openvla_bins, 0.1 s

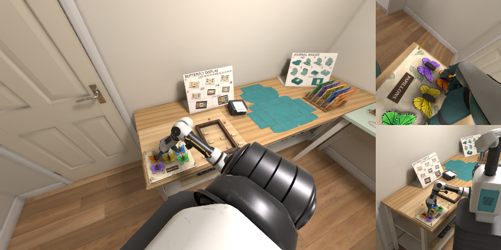R -110 169 740, -2 66 75, -92 28 -27, 71, tips 15 -12 123, 15 105 123, 6 43 75, -10 40 66, -22 39 59. Base. Head -46 49. Camera 739, 0 -66 -75

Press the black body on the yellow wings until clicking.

128 128 128 128 128 128 190 128 128 128 128 128 128 128 128 128 128 128 128 128 128 128 128 129 128 128 128
